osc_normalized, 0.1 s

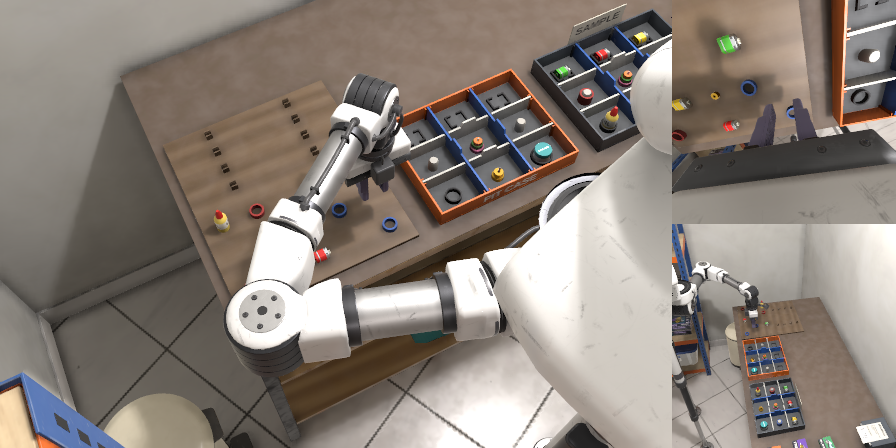R 605 -8 77, -1 -1 -100, -25 -97 1, 26. Base. Camera 122 418 1085, 41 -29 -87, -65 -76 -5

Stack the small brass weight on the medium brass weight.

[0.059, 0.128, -0.009, 0.000, 0.000, 0.000, 0.53, 0.000, 0.000, 0.000]
